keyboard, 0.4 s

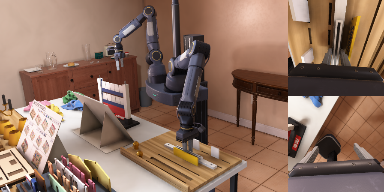R -218 439 2258, 0 100 0, 19 0 98, 110. L 172 696 1289, 0 100 0, -78 0 -62, 26. Base. Camera 737, -2 29 96, 100 7 0

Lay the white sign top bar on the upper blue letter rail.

L> x26
